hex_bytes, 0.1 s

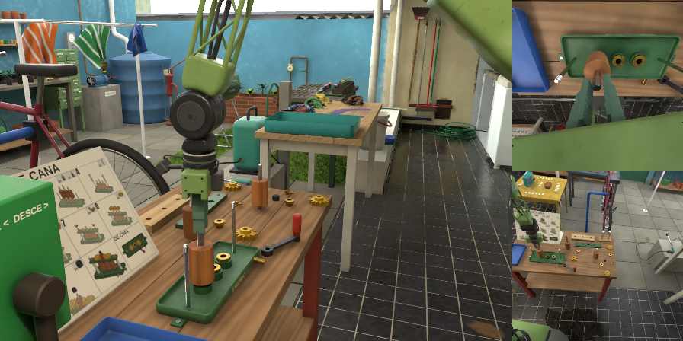R -111 379 827, -2 100 0, 8 0 100, 19. Base. Camera 524, 0 29 96, 100 0 0

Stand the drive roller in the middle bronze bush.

80781673D800800800D26800800800
